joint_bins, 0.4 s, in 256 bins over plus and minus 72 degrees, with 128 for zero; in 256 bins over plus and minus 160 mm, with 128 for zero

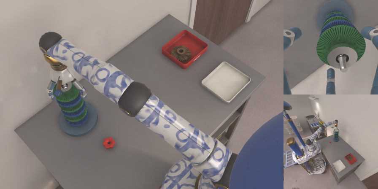R joints -16 59 -16 37 14 86 -8, 679 118 257, 0 0 -100, 97 25 0, 112, tips 0 -63 147, 56 32 147, -56 32 147. Torso joints 592. Base. Camera -2 368 1232, 41 -36 -84, -70 -71 -3

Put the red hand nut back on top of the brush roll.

125 108 131 153 123 122 103 151 128 131 128 119 122 128 137 123 128 128 128 128 128
